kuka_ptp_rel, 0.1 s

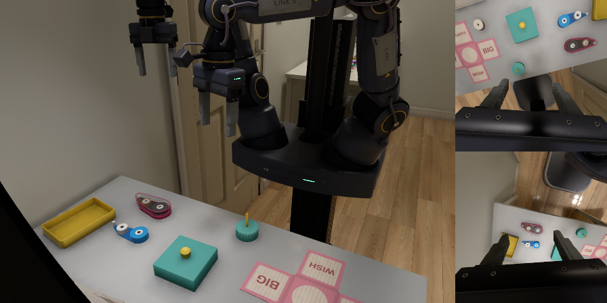R joints 9 -6 8 92 -19 91 -21, 346 -323 349, 4 1 -100, -32 95 0, 76. L joints -42 39 1 68 -17 82 26, 456 -71 285, 7 -2 -100, -33 -94 0, 76. Torso joints 484. Base. Camera 983 273 544, -76 -46 -46, -51 86 -3

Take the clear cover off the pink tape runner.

R: PTP_REL {A1 0.29, A2 1.67, A3 -1.01, A4 2.04, A5 0.36, A6 -3.98, A7 -4.54}
R: GRIP(68.4)
L: PTP_REL {A1 0.28, A2 1.48, A3 1.03, A4 1.13, A5 -0.93, A6 -3.51, A7 -3.50}
L: GRIP(74.0)
